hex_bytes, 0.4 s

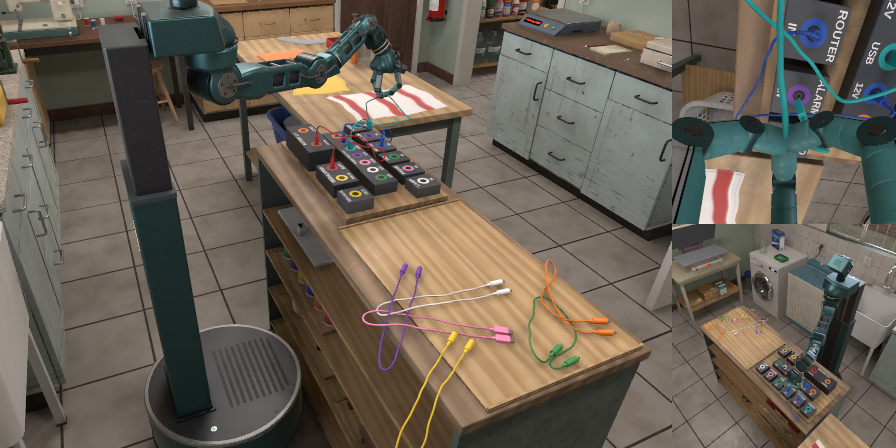R 165 639 1769, -1 100 0, -100 -1 -7, 0, tips 0 -5 135, 7 4 136, -8 5 137. Base. Camera 1717, 1 54 84, 100 -1 0

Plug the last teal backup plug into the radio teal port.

8037FD677800800800FCC800800800800800800800800800800800800
